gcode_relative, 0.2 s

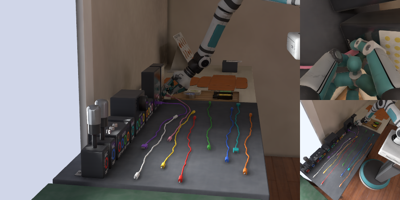R 714 -302 39, 68 0 -73, 23 -95 21, 20, tips 0 15 123, 15 -6 150, 6 18 150, 15 -12 101, 23 8 78. Base. Camera 359 1984 519, 19 -96 -21, -98 -19 0

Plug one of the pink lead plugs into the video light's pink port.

G91 G1 X-1.0 Y-0.2 Z0.0 A0.0 B0.0 C0.0 S35.5
M100 (index) 4.4 0.1 -1.7
M100 (middle) 5.5 1.6 -1.5
M100 (base) -0.3 0.0 0.0
